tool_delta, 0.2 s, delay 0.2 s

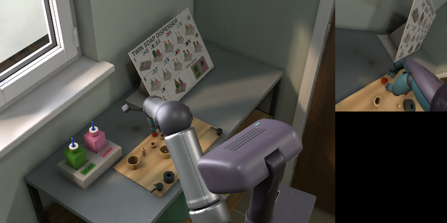R -64 1301 1354, 0 100 0, 7 0 100, 22, tips 15 28 124, 24 65 126, 6 65 125, -10 40 66, -21 39 59. Base. Camera 1354, -1 67 74, 100 1 0

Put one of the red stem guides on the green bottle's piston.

R501500516t500500499i500500499m500500500r500500500l500500500
